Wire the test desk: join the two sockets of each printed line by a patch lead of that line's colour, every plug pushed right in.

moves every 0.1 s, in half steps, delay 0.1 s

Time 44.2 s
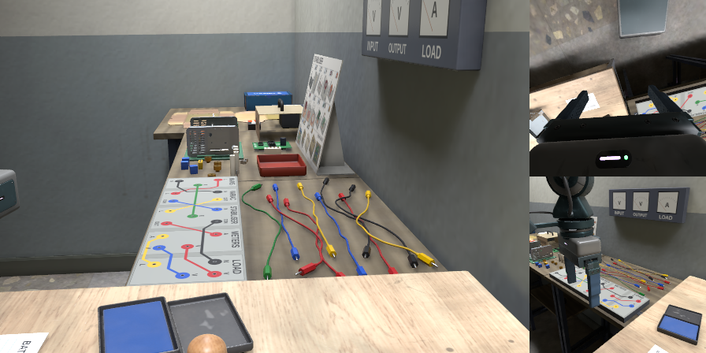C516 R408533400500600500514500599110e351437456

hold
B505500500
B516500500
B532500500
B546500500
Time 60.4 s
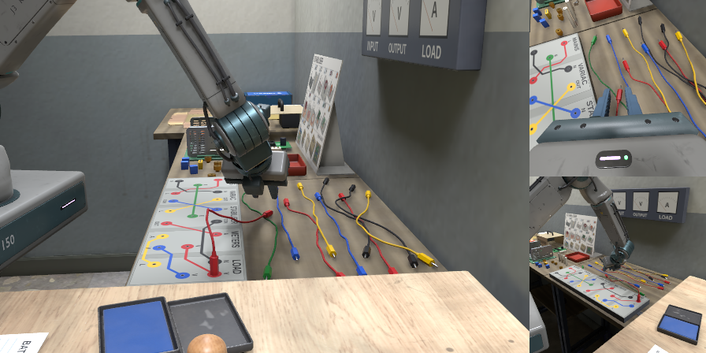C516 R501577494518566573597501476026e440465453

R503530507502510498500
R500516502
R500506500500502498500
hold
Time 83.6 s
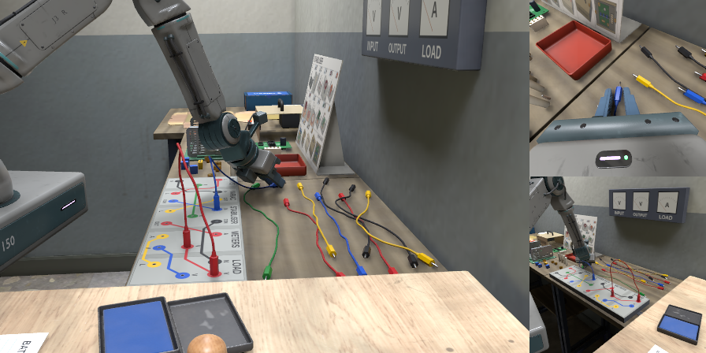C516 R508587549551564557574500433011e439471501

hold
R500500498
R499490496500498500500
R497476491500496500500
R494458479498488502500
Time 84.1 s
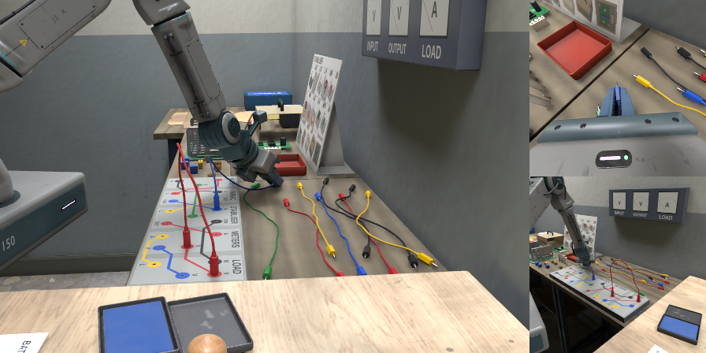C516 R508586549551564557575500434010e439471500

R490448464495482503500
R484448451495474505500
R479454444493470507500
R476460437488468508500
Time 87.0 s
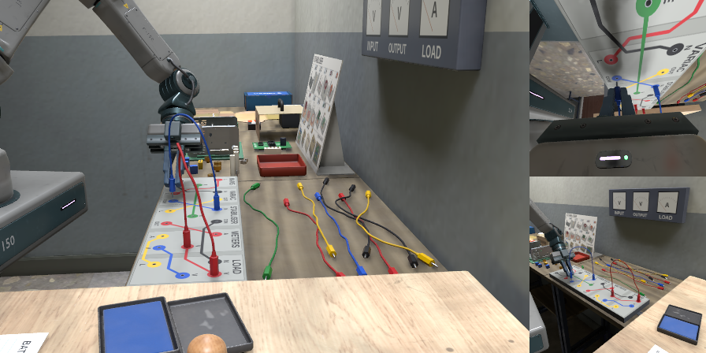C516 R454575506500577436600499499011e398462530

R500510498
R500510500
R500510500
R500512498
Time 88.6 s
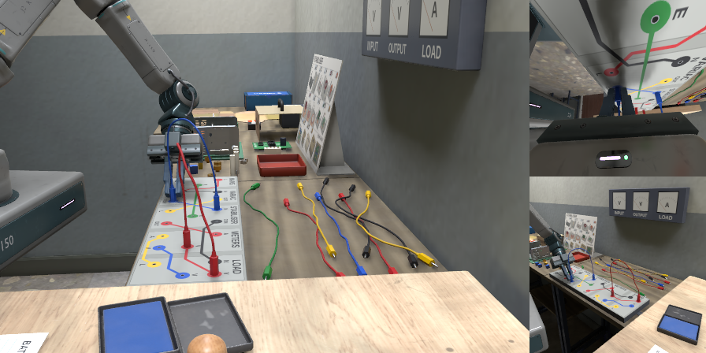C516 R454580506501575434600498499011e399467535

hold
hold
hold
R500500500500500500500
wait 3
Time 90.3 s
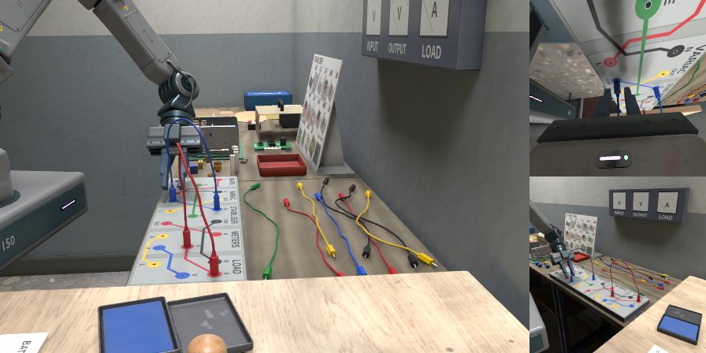C516 R454574506500578437600499499023e398463531

R509406532530504501500
R517416552547506500500
R527440568559506500500
R538468574565506499500
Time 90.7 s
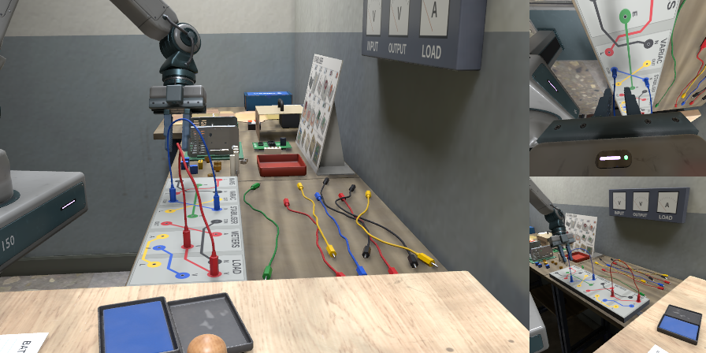C516 R457556514499592460600499495023e394449514

R552492574567506497500
R565512568566506495500
R573528561562504494500
R576538556560502494500
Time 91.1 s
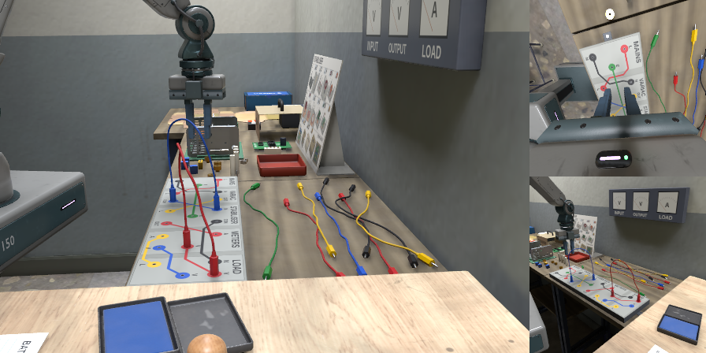C516 R468555529500600506600500491023e399445501

R574544551558504494500
R569546546558506494500
R562550541556510493500
R557554534552514493500
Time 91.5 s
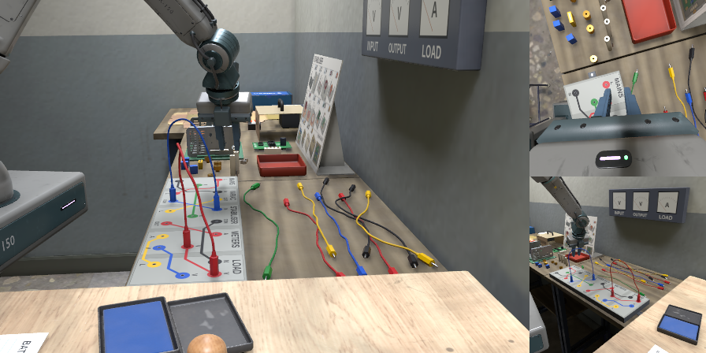C516 R483564540505589546599500488023e416450496

R552558529548516492500e590554459
R545560522540516491500
R532560516530514493500
R519554509521510496500
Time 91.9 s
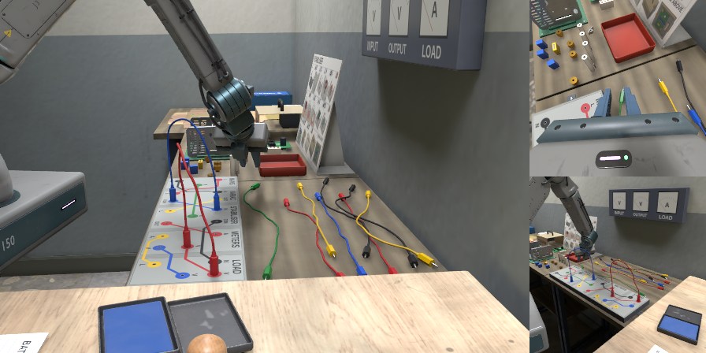C516 R493575546516570570597500478023e434461487

R509542506
R504526503504502499500
hold
hold
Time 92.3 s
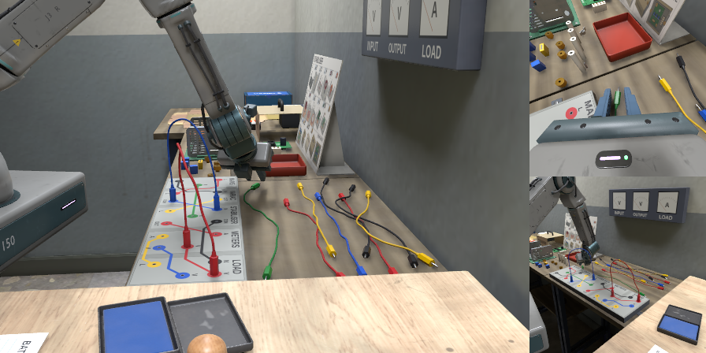C516 R495583547520564574597500474023e443468485

hold
R496506497
R494512497
R496516499
R498516500
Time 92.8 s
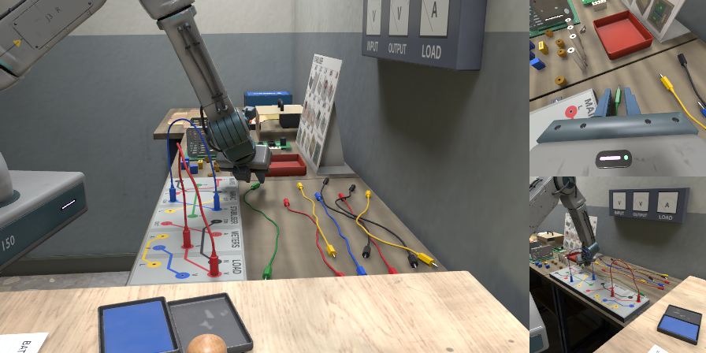C516 R495584546520564574597500474023e443469485

R498514500
R498510500
R500506500
R500504500500500500477
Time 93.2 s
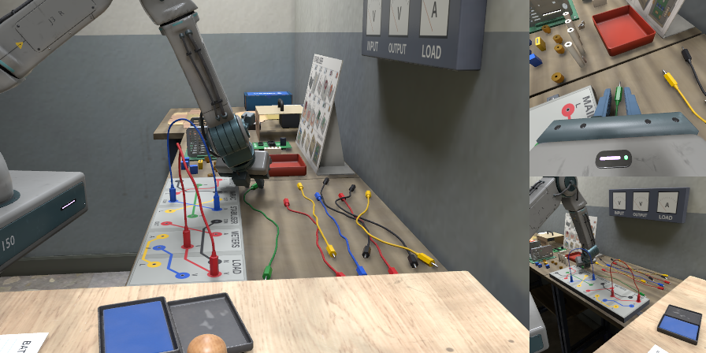C516 R494587546520564574597500474023e445471486

hold
hold
hold
R502500498
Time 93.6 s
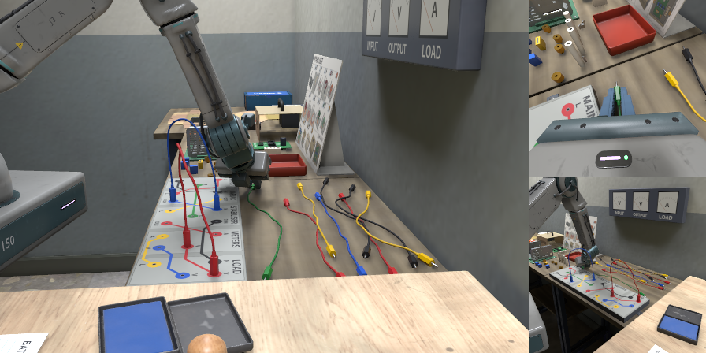C516 R494587546520564574597500474010e445471486

R500490498498500502500
R498476498494498501500
R492462497483494503500
R487454492470490507500
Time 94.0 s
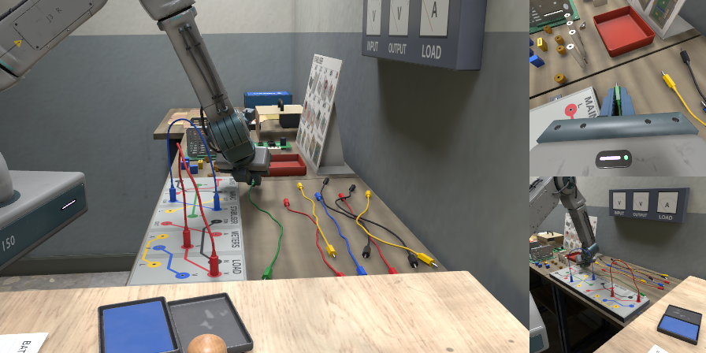C516 R494584546518567572597500475010e443469486

R486456487458486509500
R482460485450482510500
R476464484441482510500
R471468483434484509500e421488604
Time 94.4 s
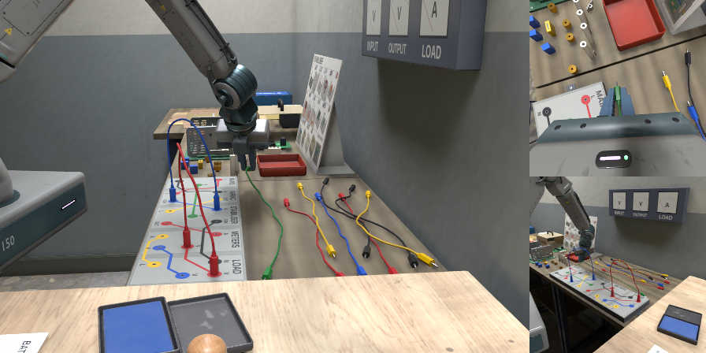C516 R491575543507587550599500486010e431460494

R460474487428486506500e417502614
R448478497424490505500
R438484504420494504500
R432490506420496504500
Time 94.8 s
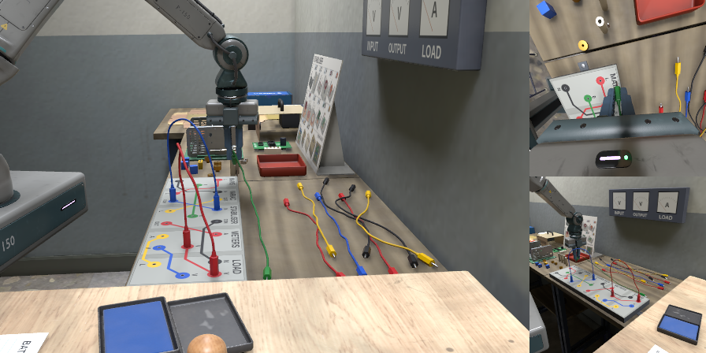C516 R482569541500600501600500495010e415459516

R428498504420496502500
R428506496424496503500
R439520477439498502500
R456532464457500501500
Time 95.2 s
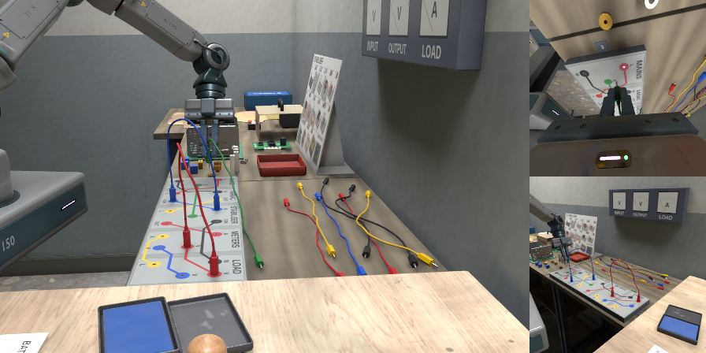C516 R467569541499586448600500498010e401471537

R476528461475500502500
R490520474
R496510485
hold
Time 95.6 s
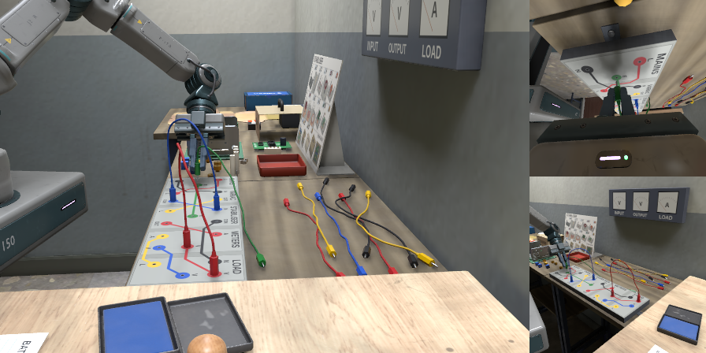C516 R463574535499577436600500498010e398478544

hold
hold
R500500500500500500504
R500504500501500496500
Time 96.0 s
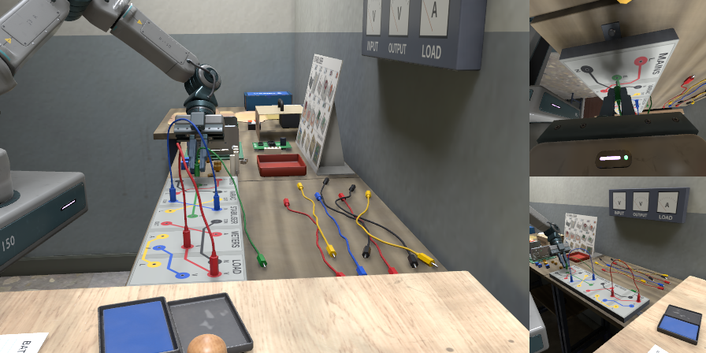C516 R463574534499577436600500498010e398478544

R500508500501500492500
R500510500
R500510500
R500510500
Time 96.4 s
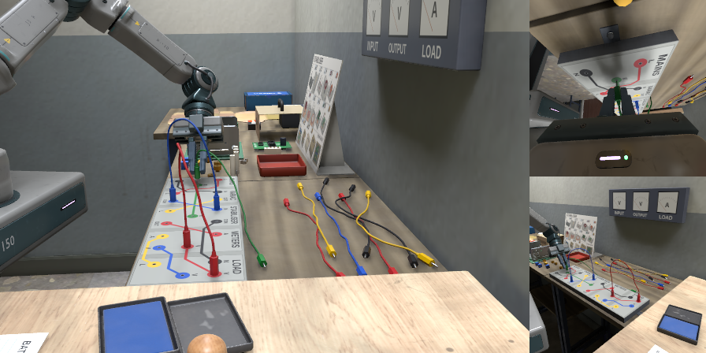C516 R463576534502577436600497498011e396478545

R500512498
R500512498
R500514500
R500518500
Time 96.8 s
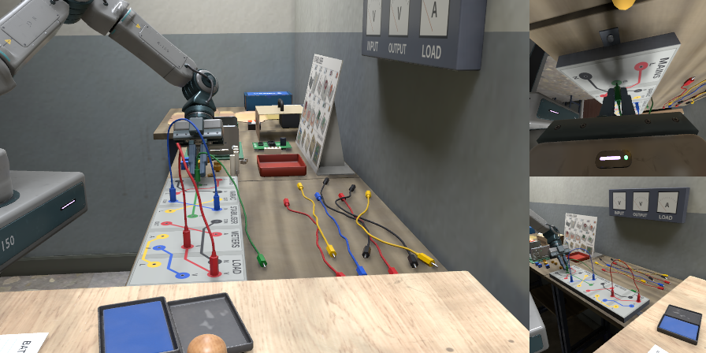C516 R463578534502577436600496498011e397479545

R500520500
R500520498
R500524498
R500528498
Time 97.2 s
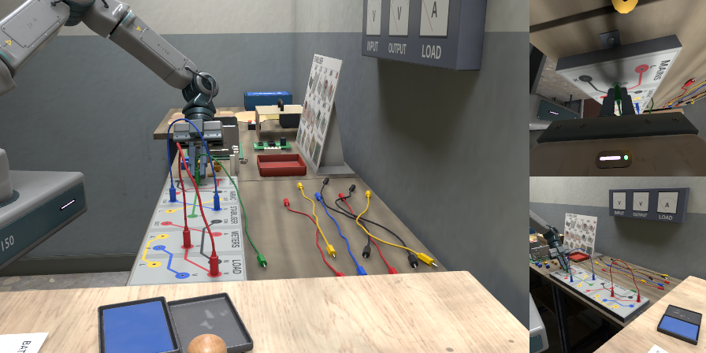C516 R463579534502576435600496498011e397481546

R500532498
R500536498
R500538498
R500536498
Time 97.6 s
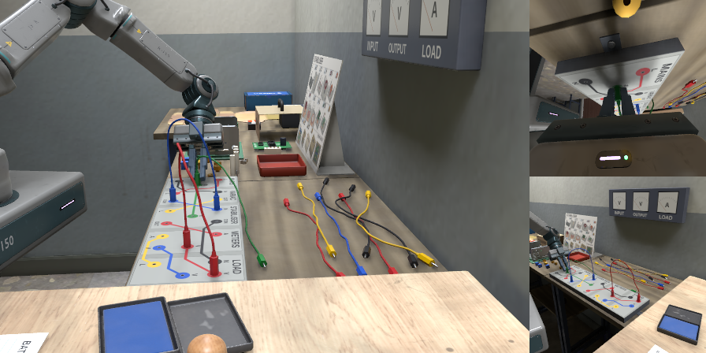C516 R463580534502576435600496498011e397482547

R502502500502500500500
hold
hold
hold
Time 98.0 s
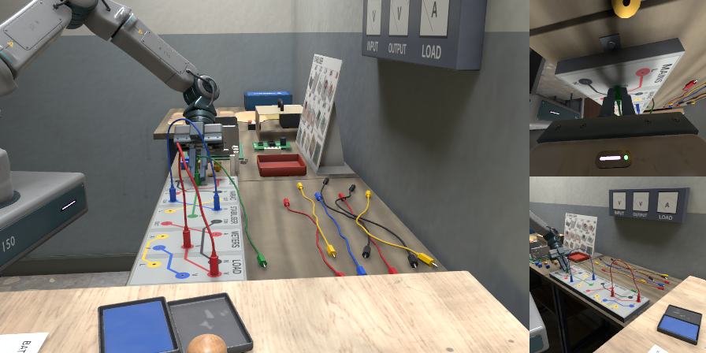C516 R463580534501576434600497498011e397482547

hold
hold
R500500500500500500500
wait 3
R500500500500500500512
hold
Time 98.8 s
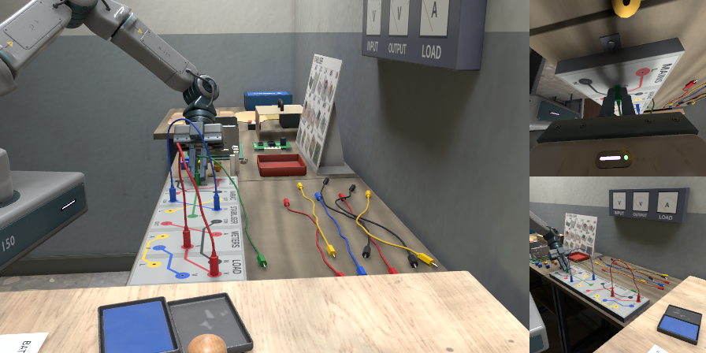C516 R463580534501576435600497498011e397482546

hold
hold
R500498502502500500500
R501488508504498501500
R504472515508494501500
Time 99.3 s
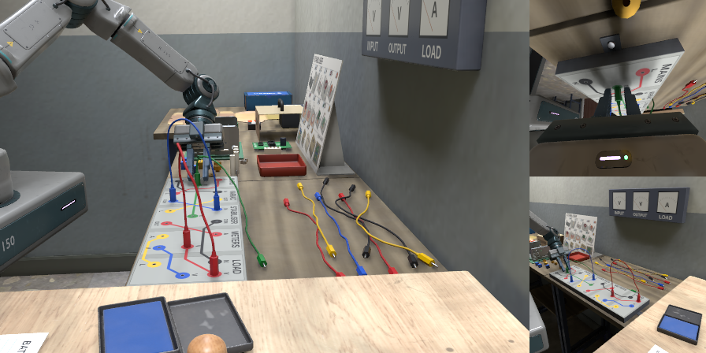C516 R463580535501576435600497498023e397482546

R510448526512484502500
R518430527520470503500
R526430515529452507500
R532438493537440510500
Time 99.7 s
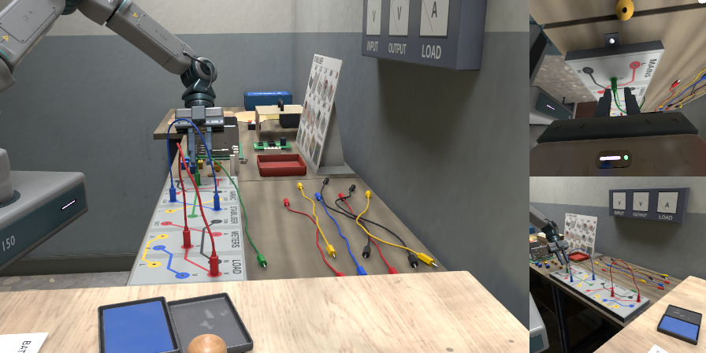C516 R465570540507582443600498510023e395473541

R532452477536436514500
R530466467533436518500
R530476458529436521500
R527482450525438521500
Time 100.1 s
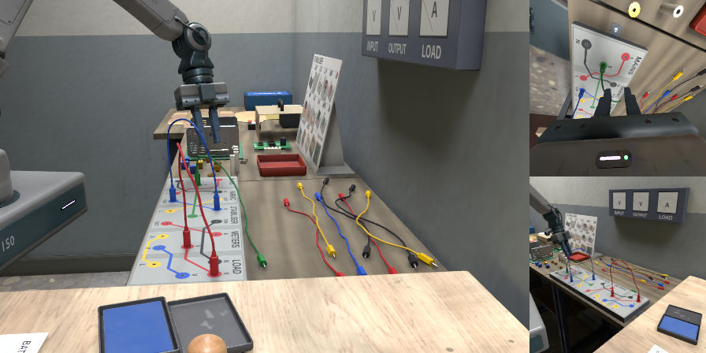C516 R471559536517594472585500552023e397454520

R524488443521442522500
R523494439518444523500
R524500433516444525500
R523504427512442524500
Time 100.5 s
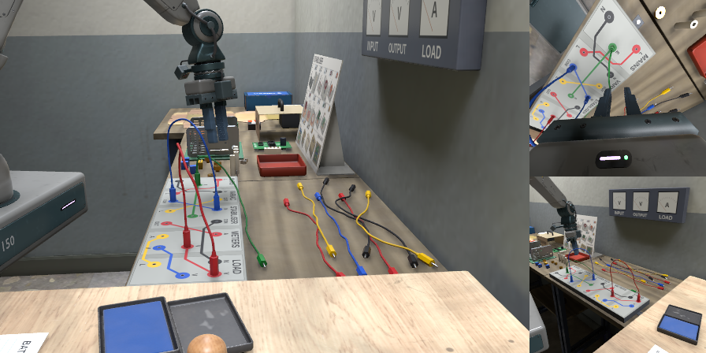C516 R477557525509599494555500583023e405447501

R524506419510442524500
R523510413507442528500
R526514409502440533500
R528518409500438535500
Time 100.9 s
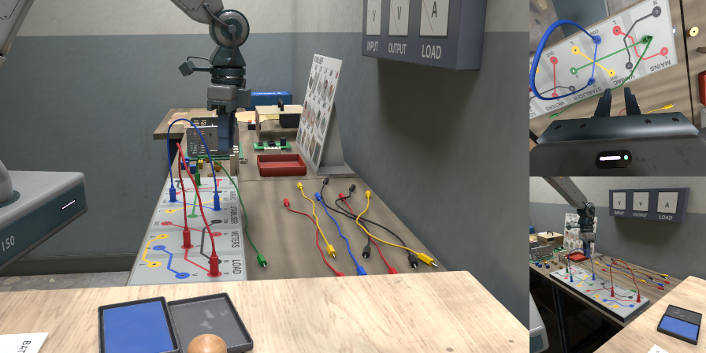C516 R482558508491600502517500599023e416449490

R528522409496438534500
R524526407492436533500
R522526406489434531500
R523528404487434528500
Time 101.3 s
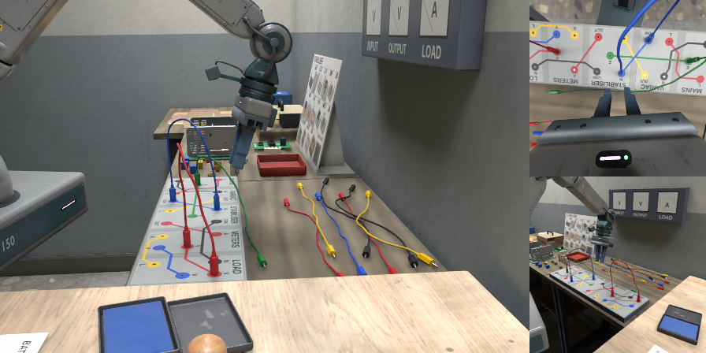C516 R487562488468594490471500596023e433459486

R523528404483432526500
R525528405479432525500e534542514
R524530407476432520500
R524532407473432516500
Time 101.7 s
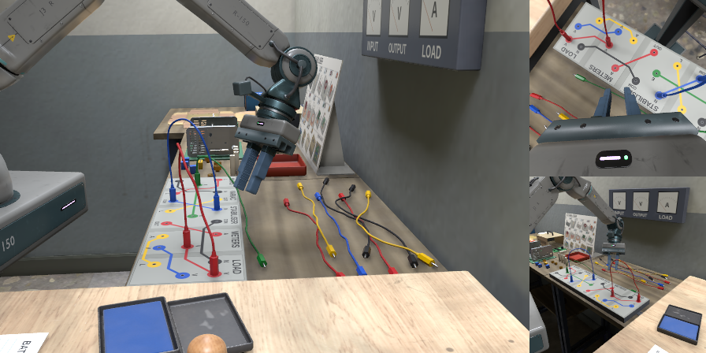C516 R492568468462584462429499570023e442468485

R522536408473432514500
R523538417474436510500
R520538432479446506500
R512536451483460503500
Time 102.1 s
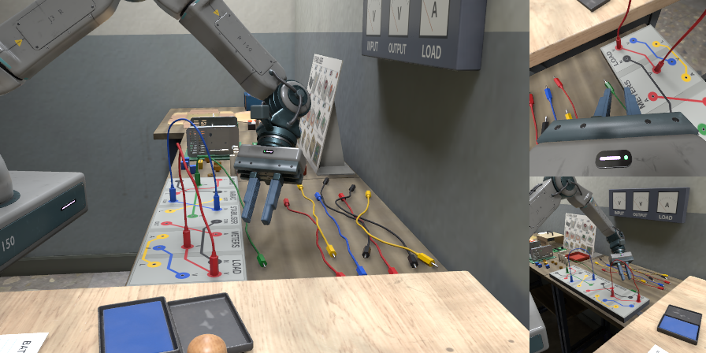C516 R497576449479571433405499530023e446474489

R507532471490476500500
R504524487494488499500
hold
hold
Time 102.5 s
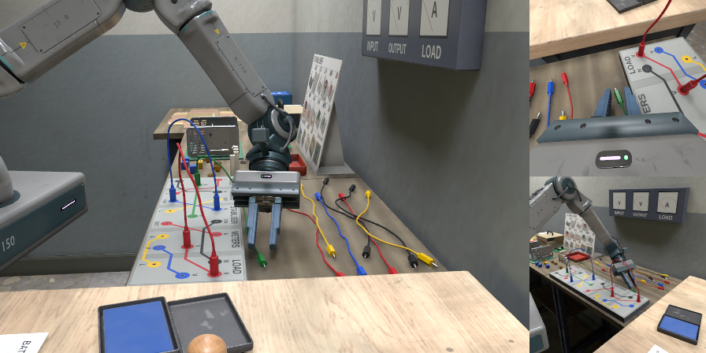C516 R499582441492564424400499510023e447477492

R498500500
hold
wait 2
R498502500
R496506499
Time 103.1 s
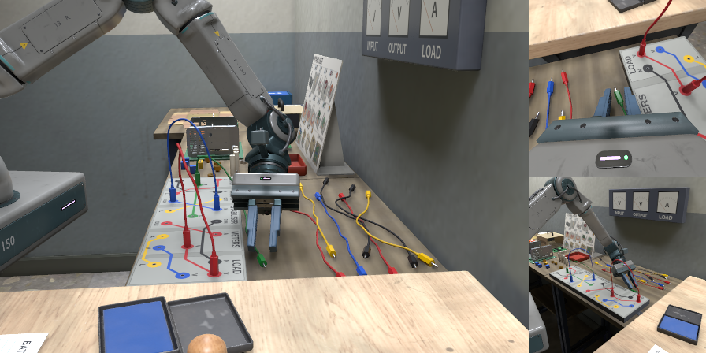C516 R499583441492564424400500510023e447477493

R496510499
R498512500
R500512500
R502512500
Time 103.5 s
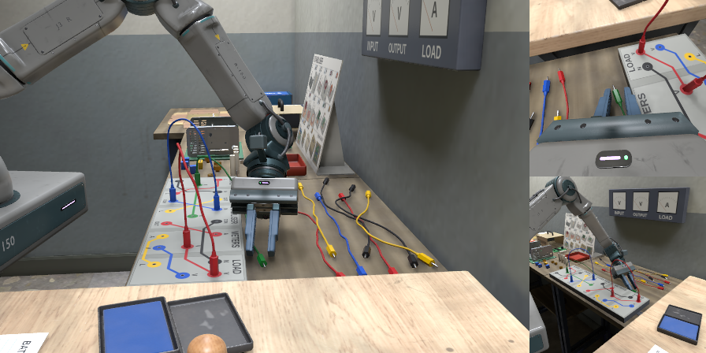C516 R498585441492564423400500510023e448478493

R500510500
R500510500
R500512500
R500512500
